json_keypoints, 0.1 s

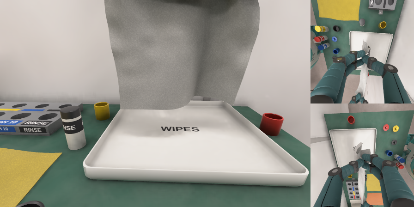R 444 -127 1102, 0 0 -100, -100 3 0, 0, tips 0 -4 141, 12 7 145, -12 5 145. L 447 52 1110, 0 1 -100, 100 -3 0, 0, tips 0 8 142, 12 -1 145, -12 -1 144. Base. Head 0 20. Camera 195 0 1001, 94 0 -34, 0 -100 0
{"right": {"points": [444.7, -126.3, 1221.8, 454.4, -126.8, 1101.8, 434.4, -126.3, 1101.9], "thumb": [0.0, -4.2, 140.8], "index": [11.5, 7.1, 144.7], "middle": [-11.5, 5.3, 144.7]}, "left": {"points": [447.4, 51.2, 1230.3, 457.4, 51.7, 1110.3, 437.4, 52.3, 1110.3], "thumb": [0.0, 7.7, 142.1], "index": [11.5, -0.9, 144.9], "middle": [-11.5, -1.4, 144.3]}, "base": [0.0, 0.0, 0.000], "head": [-0.001, 0.350]}

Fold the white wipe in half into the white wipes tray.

{"right": {"points": [452.8, -137.2, 1206.8, 462.4, -137.9, 1086.8, 442.4, -137.3, 1086.9], "thumb": [0.0, 15.2, 128.8], "index": [11.5, -12.1, 134.4], "middle": [-11.5, -14.4, 133.7]}, "left": {"points": [456.4, 42.2, 1217.3, 466.4, 42.6, 1097.3, 446.4, 43.4, 1097.3], "thumb": [0.0, -14.9, 128.4], "index": [11.5, 18.9, 133.3], "middle": [-11.5, 16.3, 134.0]}, "base": [0.1, 0.0, 0.000]}
